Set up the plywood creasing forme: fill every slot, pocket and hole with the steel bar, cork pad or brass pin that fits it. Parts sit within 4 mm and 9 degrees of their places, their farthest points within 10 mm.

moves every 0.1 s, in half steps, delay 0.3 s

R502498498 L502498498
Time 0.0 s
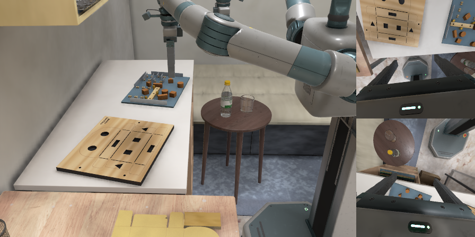C530 R546625652500600500501500400128e623539684 L488620556500600500499500600128e524564479

hold
R502496502
R504494508502502502500
R503492516502506504500
R503490522502508506500e515516511
R502490530502510506500e519524515
R504488536502510508500e523528515
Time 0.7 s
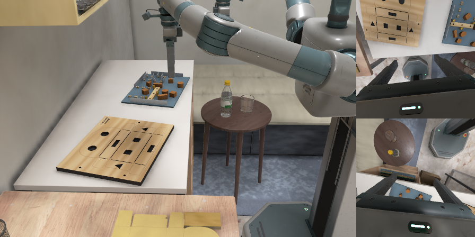C530 R546624654499600501500501400128e625539684 L488620556500600500499500600128e524564479

R504488544502512508500e529528516
R505486548504514508500e531532518
R505488552504516508500e531538520
R507490554503518510500e531544520
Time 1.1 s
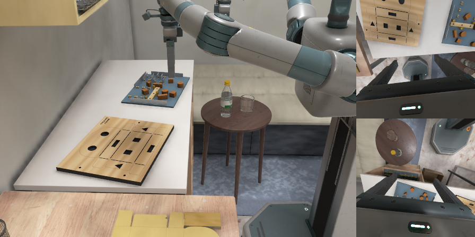C530 R546623660495600501493501400128e630544687 L488620556500600500499500600128e524564479

R507492556501518510500e533548522
R507492558501518510500e529552522
R507494558501518510500e525556521
R505498556501520510500e521560521
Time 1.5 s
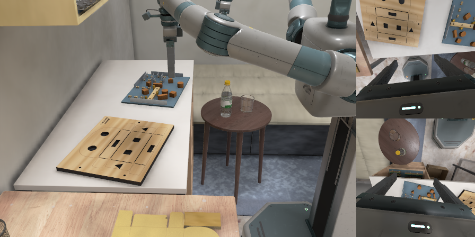C530 R547621670489599503483501402128e637551690 L488620556500600500499500600128e524564479

R505500554502520508500e517560521
R503502552502518508500e511562521
R501504550502516508500e505562520
R499504546502516506500e501562520
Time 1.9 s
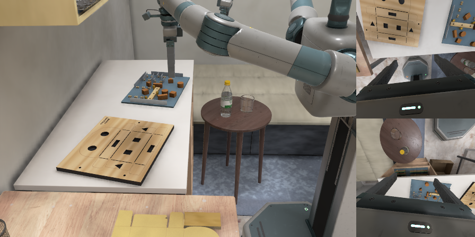C530 R548621681483598504471499404128e642562694 L488620556500600500499500600128e524564479

R498506542502516506500e495560518
R496506538502516506500e491556516
R492506534500514506500e487550513
R492504530500512504500e485548513
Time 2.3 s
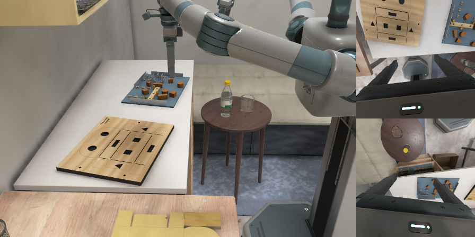C530 R547622690479598506461498408128e644572697 L488620556500600500499500600128e524564479

R490504528502510504500e481542511
R491502524502510504500e479542511
R491500518502510502500e481534509
R493498516502508502500e482526507
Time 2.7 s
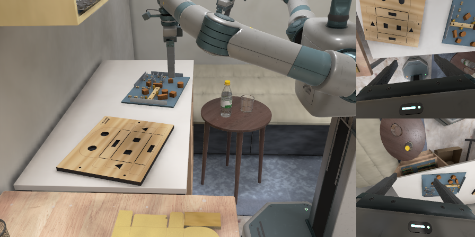C530 R545623696477597508454496411128e643581699 L488620556500600500499500600128e524564479

R493500512502506502500e486520505
R495498510e486520505
R498498506500504502500
hold
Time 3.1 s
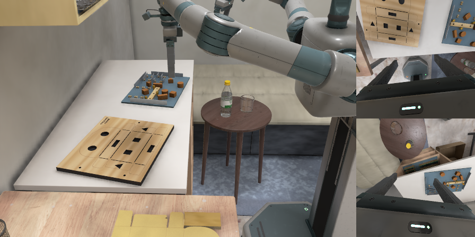C530 R544624700476597510450496414128e640586700 L488620556500600500499500600128e524564479

R500498500
hold
hold
hold
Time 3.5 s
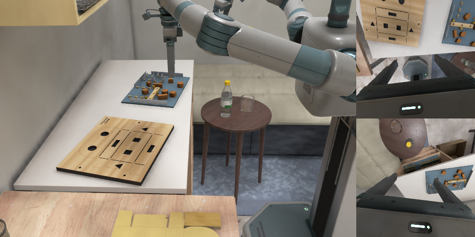C530 R543624701475596510448496414128e640587701 L488620556500600500499500600128e524564479

hold
R504496496
R504494496
R504494496
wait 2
R502498496500500500460 L511500485
R502498496500500500460 L520502471
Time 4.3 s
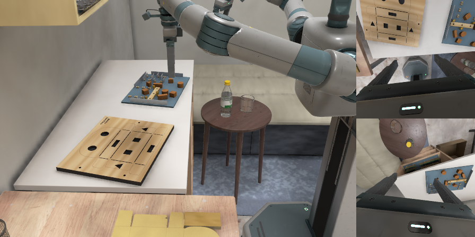C530 R543624701475596510448496414128e640587701 L488620556500600500499500600128e524564479

R502496496500500500460 L529504452
R502496496502500500460 L538506436
R502496498502500500460 L549508419
R502498498500500500466 L557510405
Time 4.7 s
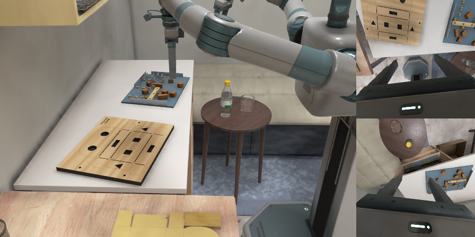C530 R543624700475596510448496414082e640587701 L490620552500600500499500600128e524564474

L564510393e520502385
R504498498500500500500 L568512388
L571514384
R502496498 L571514382
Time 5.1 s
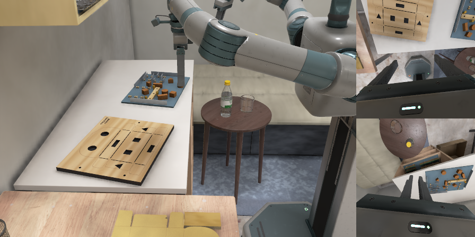C530 R543624700475596510448496414019e640587701 L499623536499600500499500600128e525564455

L569514382
L569514384
L569516384e556512389
L571516384
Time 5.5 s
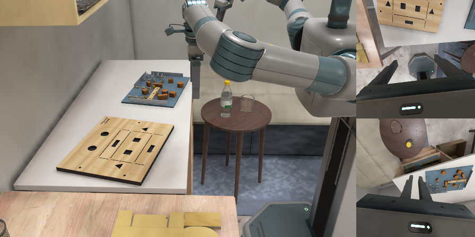C530 R543624700475596510448496414019e639588701 L511625516499600500499500600128e532566433

L571516384
L571516384
L569516384
L569516384
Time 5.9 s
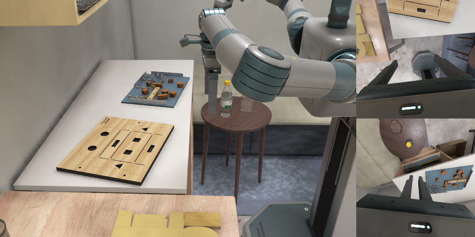C530 R543624700475596510448496414019e639588701 L523628495499600500499500600128e543569412

L569518384
L568518386
L566518392
L560518399
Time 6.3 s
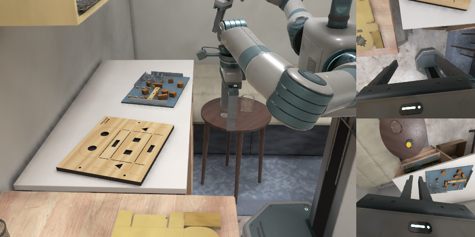C530 R543624700475596510448496414019e639588701 L535631475500600500499500600128e560575394

L555518409
L549518419
L542516432
L533516444
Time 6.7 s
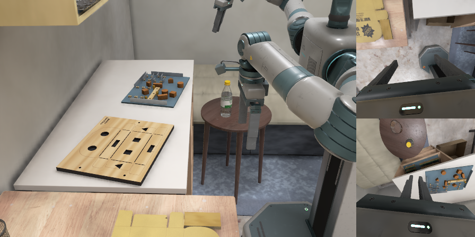C530 R543624700475596510448496414019e639588701 L546635457500600501499499600128e580583380

L526516459
L520514469
L513510483500500500500
hold
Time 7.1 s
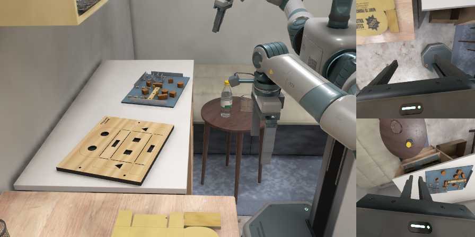C530 R543624700475596510448496414019e639588701 L553638446500600500499500600128e593588373

L502500498
hold
hold
hold
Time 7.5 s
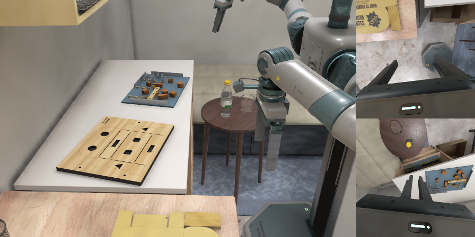C530 R543624700475596510448496414019e639588701 L554640444500600500499500600128e597590372

hold
L504498498
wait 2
L502498498
hold
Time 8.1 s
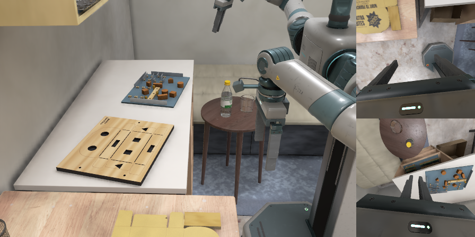C530 R543624700475596510448496414019e639588701 L554639444500600500499500600128e597590372

hold
B503501501
B512504504
B524507509
B536511514
B546515518
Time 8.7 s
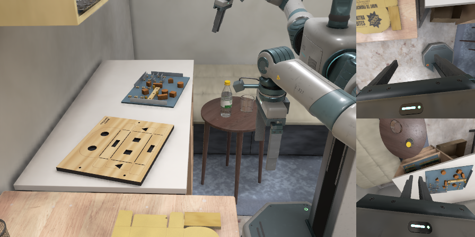C530 R541624700475596510449496414019e636588700 L554639443500600500498500600128e596590371

B554518520
B558519521
B559519522
B558519522
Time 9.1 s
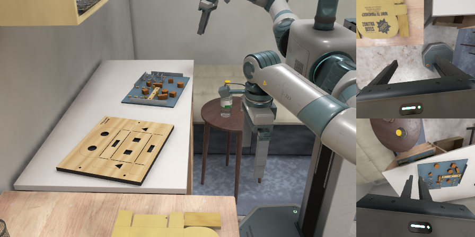C530 R514624688475596509453496412019e609588693 L539639432500600500493500600128e585590363

B554518521
B546515518
B537512514
B526508510
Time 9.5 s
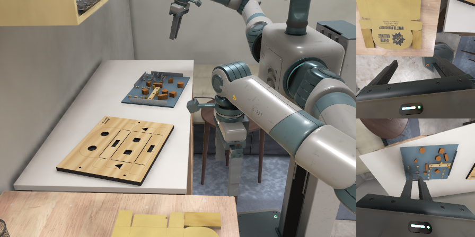C530 R479624670475596507459496409019e575588682 L520639417500600500487500599128e572589351

B513504505
hold
hold
hold
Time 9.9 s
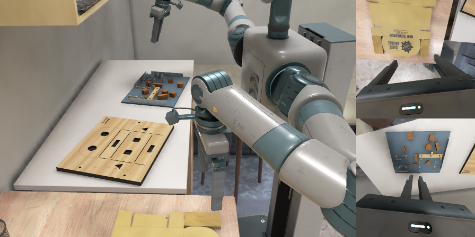C530 R463624660475596507462497408019e559587676 L512640408500600501484499599128e566590345

hold
hold
hold
hold
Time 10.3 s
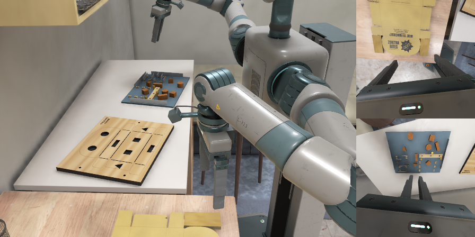C530 R464624661474596506462496408019e559588676 L514639409500600500484500599128e566590345

hold
hold
hold
hold
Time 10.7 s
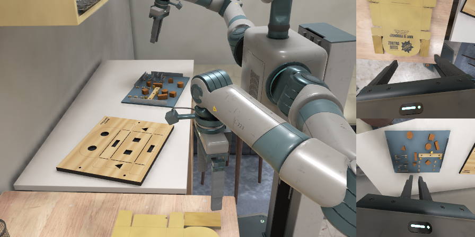C530 R464624661474596507462496408019e558588676 L513639409500600500484500599128e566590345

R506510508500500498507
R509522519500498496500
R514540533500496494500
R516554543498494492500
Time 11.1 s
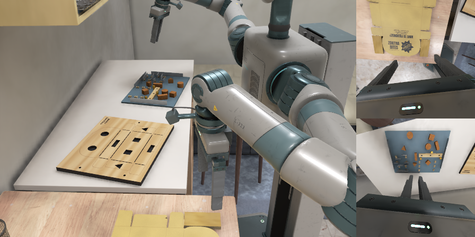C530 R464624661475596507462496408024e558588676 L513639409500600500484500599128e566590345

R519572557499494490500
R522584567499492488500
R526596576499492486500
R528602580499492484500
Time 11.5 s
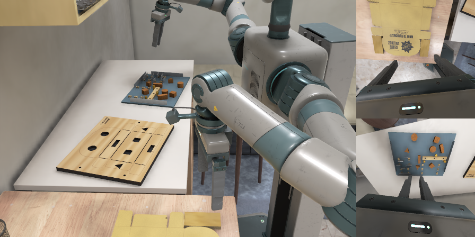C530 R466633669479598505464497407026e562586676 L513639409500600500484500599128e566590345

R527604582499492484500
R528604580499492486500e482516503
R526600574499492488500
R522592567499492488500
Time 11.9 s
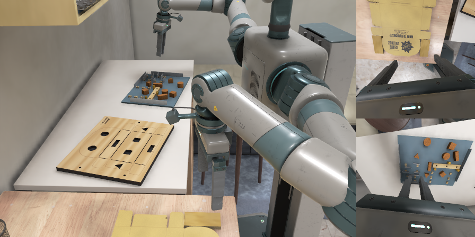C530 R470652683488599503469499405026e563586676 L513639409500600500484500599128e566590345

R519580555499492490500
R517566547498494492500
R514552535500496494500
R511540525500498496500
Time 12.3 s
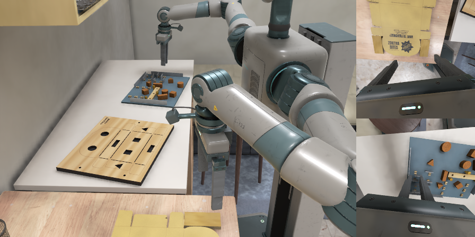C530 R474669695496600500474499403026e558589676 L513639409500600500484500599128e566589345

R507528514
R504518506
hold
R502502500
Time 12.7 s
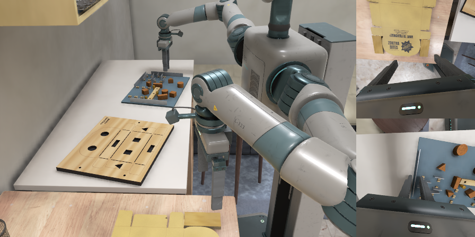C530 R476678701499600499476499403026e555590676 L513639409500600500484500599128e566589345

hold
hold
hold
hold
hold
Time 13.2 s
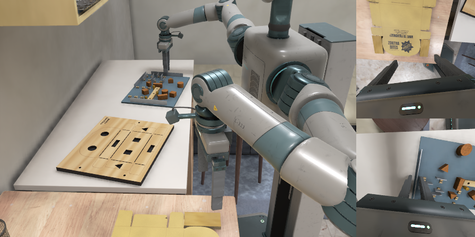C530 R476679701499600500476500403026e555591676 L513639409500600500484500599128e566589345

hold
R502486492500500498486
R505478488
R505486490
R504502494
R502518498
R502524498
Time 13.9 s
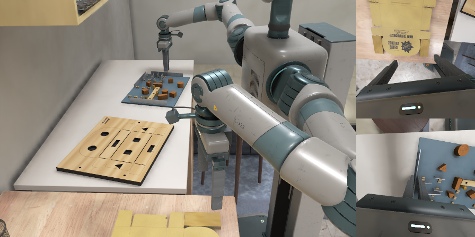C530 R476677700500600500476500403012e555590676 L513639409500600500484500599128e566589345

R502522498
R502514498
hold
hold
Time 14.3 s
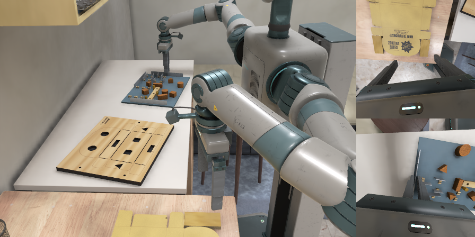C530 R476681700501600500476500403012e554591676 L513639409500600500484500599128e566589345

hold
R502498498500500500488
hold
hold
hold
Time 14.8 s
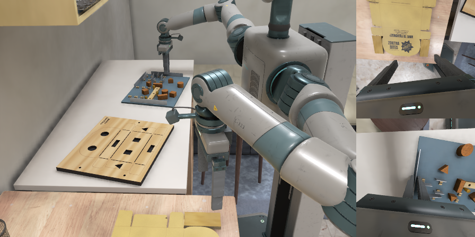C530 R476682700500600500476500403012e554591676 L513639409500600500484500599128e566589345

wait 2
R502484500
R502468500
R502444500
R500430492502498500500
R498432460502490500500
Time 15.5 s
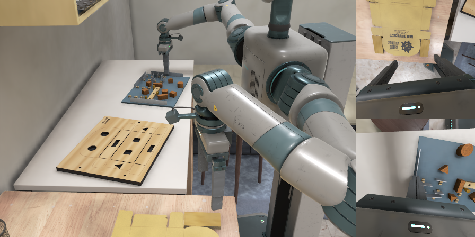C530 R476681700501600500476500403001e554591676 L513639409500600500484500599128e566589345

R496446422500482500500
R492466389500474500500e510500501
R491482373498470500500
R490492365498468500500
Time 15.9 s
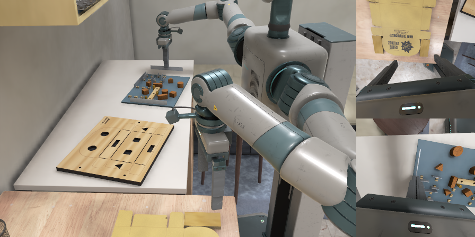C530 R475670696500600501479501402001e557588676 L513639409500600500484500599128e566589345

R492496363498468500500
R492498363498468500500
R490498363498466500500
R492498365498466500500
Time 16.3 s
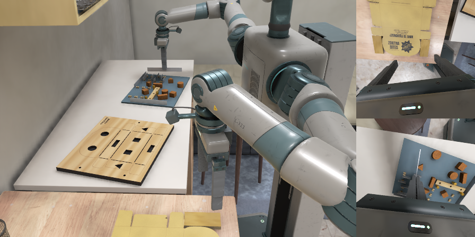C530 R474667674500600501497501400001e557589676 L513639409500600500484500599128e566589345

R490498365498468500500
R492498365498468500500
R490498363498468500500
R492500365498468500500
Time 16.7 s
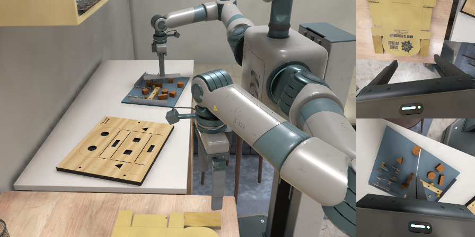C530 R471667650500600501518501402001e550591676 L513639409500600500484500599128e566589345

R490498365498468500500
R492498365500468500500
R490498365500466500500
R492498365498466500500
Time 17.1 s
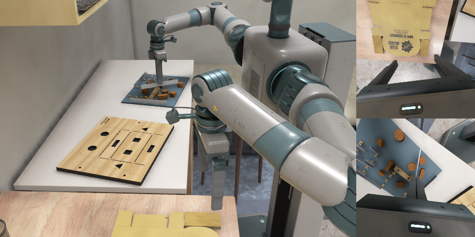C530 R469667626500600501537500407001e536598674 L513639409500600500484500599128e566589345

R489498367498468500500e379550447
R492498365498468500500e373546435
R492498365500468500500e370542425
R492498365500468500500e373542415
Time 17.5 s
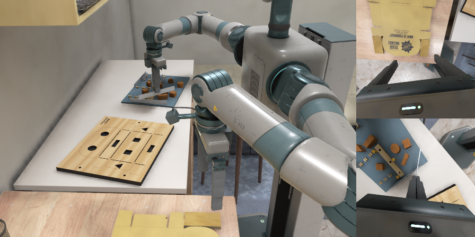C530 R467667602500600500555500417001e516608667 L513639409500600500484500599128e566589345

R489498367498468500500e377534403
R491498367498468500500
R491498367498468500500e390514392
R491498367500468500500e394498386
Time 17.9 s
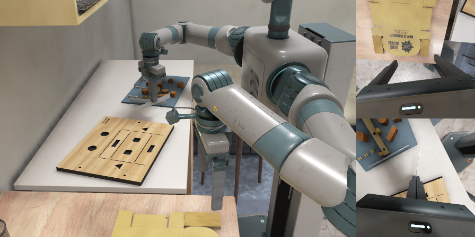C530 R465667577500600501571501429001e493615653 L513639409500600500484500599128e566589345

R489498367500468500500e402492382
R489500367498466500500e413478381
R489500369498468500500e423480379
R491504377498470500500
